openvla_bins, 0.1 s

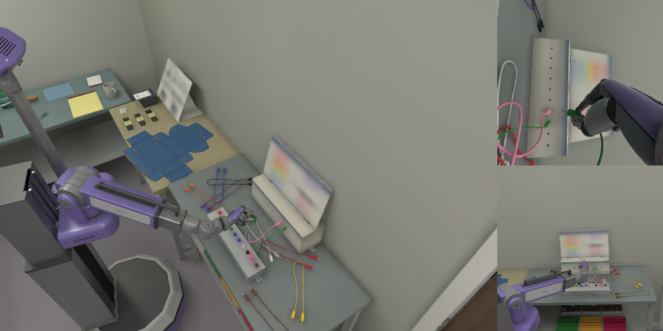R 21 243 1507, 87 37 32, 24 -89 38, 0, tips 16 40 122, 17 61 122, 7 32 71, -8 29 64, -17 31 57. Base. Camera 1392, -3 -71 -70

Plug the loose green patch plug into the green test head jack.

114 123 133 113 118 112 0 128 128 128 128 128 128 128 128 128 128 128 128 128 128 128 128 128 128
